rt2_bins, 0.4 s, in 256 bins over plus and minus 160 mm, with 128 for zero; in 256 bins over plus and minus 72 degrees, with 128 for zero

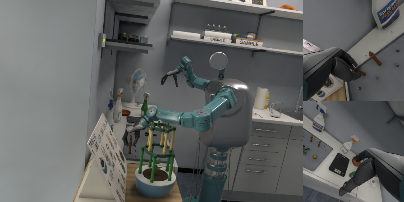R 411 -290 347, 0 0 -100, 100 0 0, 96, tips 15 -12 123, 21 106 124, 4 106 125. L 589 367 66, 3 1 -100, -97 -22 -3, 21, tips 15 -29 125, 21 -64 125, 4 -65 126. Base. Camera 420 1710 607, 6 -98 -20, -99 -8 12

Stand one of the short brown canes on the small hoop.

0 128 128 128 128 128 128 0 128 128 128 128 128 128 128 128 128 128 128 128 128 128 128 221 128 125 128 129 131 128 128 132 127 128 128 128
